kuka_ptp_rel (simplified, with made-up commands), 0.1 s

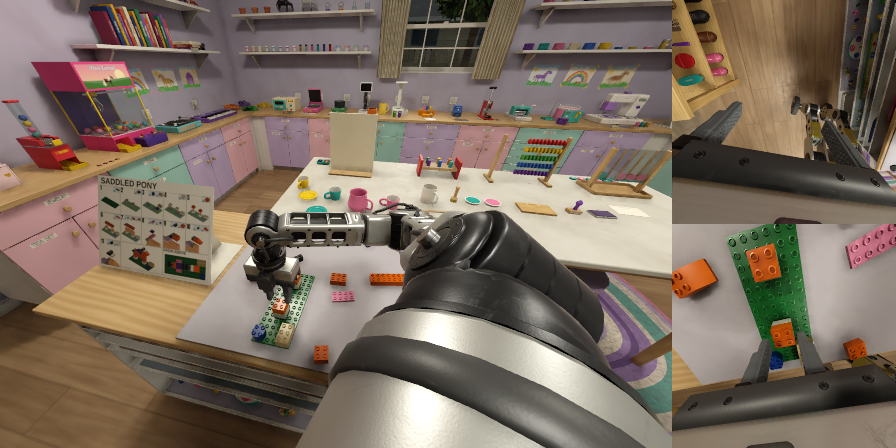R joints 31 56 -41 110 -119 95 109, 388 -293 90, 0 0 -100, -94 -34 0, 36. L joints -5 115 19 107 117 -95 23, 352 395 377, 0 0 -100, 0 -100 0, 110. Torso joints 432. Base. Head -58 36. Camera 87 -74 561, 43 -69 -59, -85 -53 0

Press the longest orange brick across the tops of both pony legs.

R: PTP_REL {A1 -2.65, A2 3.21, A3 1.92, A4 1.88, A5 1.20, A6 -1.71, A7 3.25}
